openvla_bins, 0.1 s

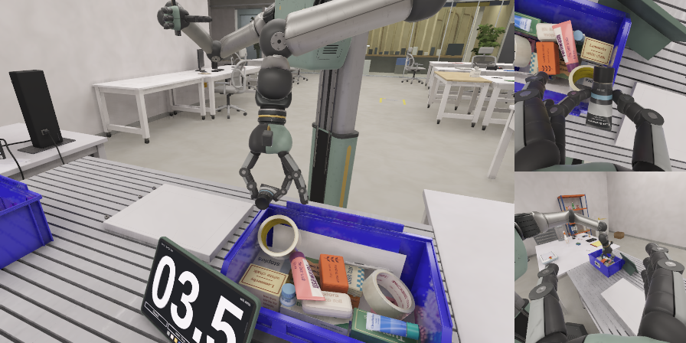R -235 -512 963, 52 42 -75, -85 23 -46, 126, tips 0 -75 145, 23 74 147, 0 74 147, -23 74 147. L 21 46 620, -6 99 11, -98 -8 18, 29, tips 0 26 145, 23 -81 143, 0 -20 147, -23 -81 144. Camera 510, 1 -91 -41

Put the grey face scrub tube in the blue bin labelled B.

128 128 128 128 128 128 255 128 128 128 128 128 128 128 128 128 128 128 128 144 131 118 128 128 128 28 128 128 128 128 128 128 128 128 128 128 128 128
